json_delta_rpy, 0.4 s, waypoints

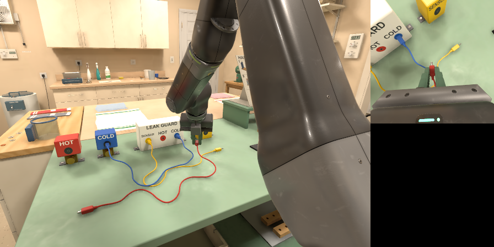R 644 26 955, 38 -12 -92, -30 -96 0, 13. Camera -8 189 1260, 93 -17 -33, -18 -98 0

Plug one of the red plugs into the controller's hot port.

{"arm": {"position": {"x": 46.6, "y": 97.1, "z": -9.4}, "rotation": {"roll": 0.2, "pitch": -0.2, "yaw": 27.4}, "grip": 0.00}}
